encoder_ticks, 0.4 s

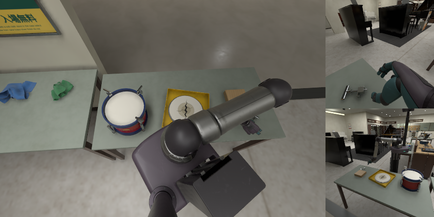R joints 98 85 7 83 54 -47 34, -60 -566 111, 3 -62 -79, -100 -2 -1, 51, tips 15 14 124, 24 80 125, 6 80 125, -10 40 66, -22 39 60. Torso joints 876. Base. Head -33 63. Camera -5 124 1020, 37 -24 -89, -54 -84 0
3161,3011,2131,2989,2659,1512,2436,51,15,14,124,24,80,125,6,80,125,-10,40,66,-22,39,60,876,0,0,2048,1676,2770

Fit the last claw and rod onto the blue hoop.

3161,3011,2131,2989,2659,1512,2436,51,16,13,124,24,80,125,6,80,125,-10,40,66,-21,39,60,876,-42,-87,2047,1675,2770
